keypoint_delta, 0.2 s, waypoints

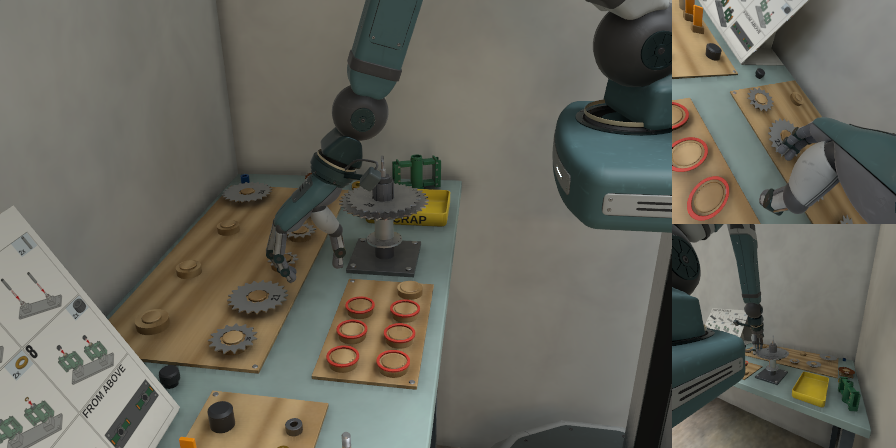R -59 477 841, 16 99 2, -98 16 -8, 54, tips 15 12 124, 23 82 125, 7 81 125. Base. Camera 533, -2 44 90, 100 5 0

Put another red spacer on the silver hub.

R517516477458516498457490491t500500500i500500500m500500500 B500500500
